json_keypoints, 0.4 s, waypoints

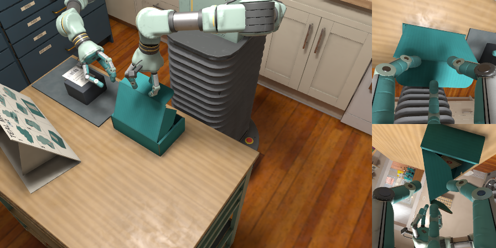R 502 -162 181, 17 82 -55, -95 28 14, 50, tips 0 -33 147, 29 17 147, -29 17 147. L 504 25 251, 10 -12 -99, 63 -76 15, 52, tips 0 34 147, 29 -17 147, -29 -17 147. Base. Camera 1082 609 1031, -51 -38 -77, -58 81 -1
{"right": {"points": [482.0, -260.4, 246.3, 535.4, -171.8, 176.0, 468.7, -151.8, 185.7], "thumb": [0.0, -33.0, 146.8], "index": [28.6, 16.5, 146.7], "middle": [-28.9, 16.7, 147.0]}, "left": {"points": [491.8, 39.6, 369.9, 526.4, -2.0, 256.9, 481.0, 52.6, 245.8], "thumb": [0.0, 34.1, 146.6], "index": [29.2, -16.6, 146.8], "middle": [-29.4, -17.2, 146.9]}, "base": [0.0, 0.0, 0.000]}

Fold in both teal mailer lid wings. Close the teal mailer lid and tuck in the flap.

{"right": {"points": [482.2, -260.7, 246.4, 535.3, -172.1, 176.0, 469.0, -152.3, 185.6], "thumb": [0.0, -32.9, 146.8], "index": [28.3, 17.1, 147.2], "middle": [-28.9, 16.6, 147.0]}, "left": {"points": [489.1, 0.1, 332.2, 518.6, -31.4, 214.5, 482.9, 31.0, 210.9], "index": [29.3, -16.6, 146.7], "middle": [-29.5, -17.3, 146.9]}}
